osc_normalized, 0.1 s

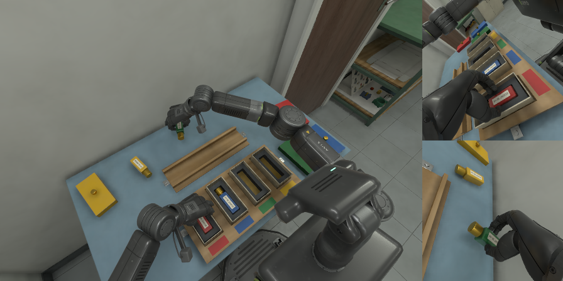R 721 34 879, 25 -13 -96, 46 89 0, 27, tips 14 27 124, 24 69 125, 6 69 125, -10 43 56, -22 42 51. L 360 170 865, 1 -1 -100, 0 100 -1, 36, tips 15 -21 124, 24 -72 125, 6 -72 125, -10 -40 65, -22 -40 58. Base. Camera 206 227 1586, 45 -31 -84, -58 -81 -1

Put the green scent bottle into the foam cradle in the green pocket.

[-0.059, -0.018, 0.042, -0.003, 0.002, -0.113, 0.74, 0.000, 0.000, 0.000, 0.000, 0.000, 0.000, 0.000, 0.000, 0.000, 0.000, 0.000, 0.000, 0.000, 0.000, 0.000, 0.000, 0.000, 0.000, 0.000, 0.000, 0.000, 0.19, 0.000, 0.000, 0.000, 0.000, 0.000, 0.000, 0.000, 0.000, 0.000, 0.000, 0.000, 0.000, 0.000, 0.000, 0.000, 0.000, 0.000, 0.000]
